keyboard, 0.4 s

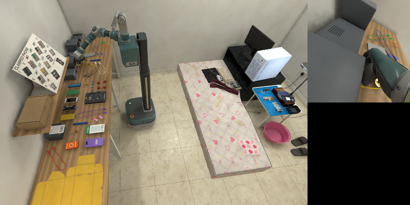R -877 1282 1559, -22 97 -2, -6 0 100, 0, tips 16 38 106, 19 56 108, 7 46 62, -10 43 56, -22 42 50. Base. Camera 1305, -1 80 60, 100 1 0

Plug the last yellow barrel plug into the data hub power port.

> a3 s1 e1
